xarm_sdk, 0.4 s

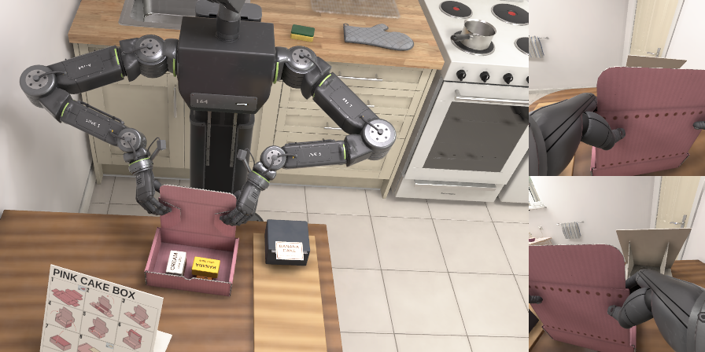R 432 -135 999, 17 68 -71, 97 -24 0, 0, tips 13 34 102, 18 47 105, 4 47 104, -10 46 102, -23 45 92. L 446 13 999, 5 -70 -71, -100 -7 0, 2, tips 13 -37 102, 13 -51 105, 3 -52 104, -11 -52 102, -24 -52 91. Base. Camera 1398 -13 2148, -69 9 -72, 2 99 10
right.set_servo_cartesian([432.3, -135.2, 999.5, 180.0, -44.8, 76.1])
right.set_gripper_position(5)
right.move_thumb(13.2, 34.1, 102.3)
right.move_index(18.2, 47.2, 104.8)
right.move_middle(3.9, 47.0, 104.4)
right.move_ring(-10.4, 46.2, 101.7)
right.move_little(-22.6, 45.2, 92.0)
left.set_servo_cartesian([446.1, 12.7, 999.1, -179.6, -44.8, -86.5])
left.set_gripper_position(23)
left.move_thumb(13.0, -36.8, 102.3)
left.move_index(13.3, -51.4, 104.5)
left.move_middle(3.1, -51.6, 104.4)
left.move_ring(-10.6, -52.0, 101.6)
left.move_little(-23.9, -52.1, 91.4)
base.move(0.0, 0.0, 0.0)

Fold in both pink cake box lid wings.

right.set_servo_cartesian([434.2, -132.3, 999.3, 180.0, -44.8, 75.0])
right.set_gripper_position(23)
right.move_thumb(13.1, 33.0, 102.3)
right.move_index(18.0, 48.3, 104.7)
right.move_middle(3.8, 48.0, 104.4)
right.move_ring(-10.3, 47.2, 101.7)
right.move_little(-22.6, 47.2, 92.0)
left.set_servo_cartesian([449.7, 15.7, 998.3, -179.7, -44.8, -87.0])
left.set_gripper_position(46)
left.move_thumb(13.0, -35.7, 102.3)
left.move_index(13.8, -52.4, 104.6)
left.move_middle(3.2, -52.7, 104.5)
left.move_ring(-10.6, -54.1, 101.7)
left.move_little(-23.9, -53.2, 91.4)
base.move(0.1, 0.1, 0.0)
